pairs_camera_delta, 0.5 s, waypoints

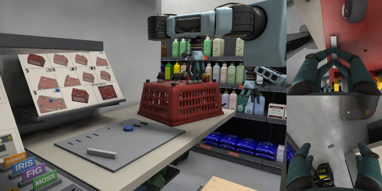R 642 40 1281, 0 99 17, -85 9 -52, 112, tips 19 -66 131, 19 66 131, -19 66 131, -19 -66 131. L 263 -92 1078, 0 98 17, -53 -14 83, 0, tips 18 3 130, 19 -7 130, -19 -5 132, -19 4 131. Base. Camera 303, 0 -99 -17

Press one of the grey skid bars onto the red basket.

R: position x=-1 y=+0 z=+1 rotation rx=-0.1 ry=+0.0 rz=+0.0 | L: position x=-1 y=-1 z=+0 rotation rx=-0.3 ry=+0.1 rz=+0.0 grip=+1 thumb thumb_x=+0 thumb_y=-25 thumb_z=-18 index index_x=+0 index_y=+37 index_z=-29 middle middle_x=+0 middle_y=+40 middle_z=-33 ring ring_x=+0 ring_y=-38 ring_z=-31 | base forward=+0 left=+1 turn_left=+0.0
